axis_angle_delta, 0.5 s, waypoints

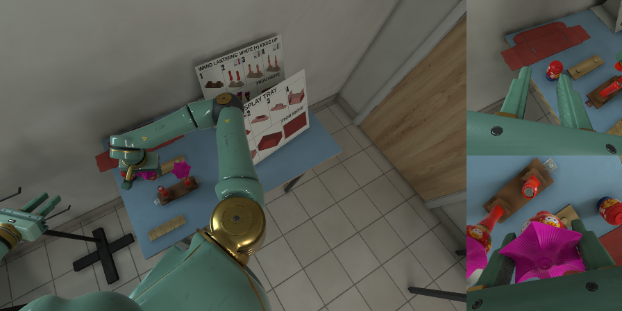R 412 -226 209, 1 -1 -100, 73 69 0, 60. L 529 19 300, 38 -75 -54, -89 -45 1, 30. Base. Camera 23 -175 997, 24 -33 -91, -78 -63 3

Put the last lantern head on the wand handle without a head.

right position: -2.7 1.1 0.0; rotation: 0.00 0.02 1.00 50.6; gripper: 5.0
left position: 0.0 0.0 0.0
base: 0.0 0.0 0.0
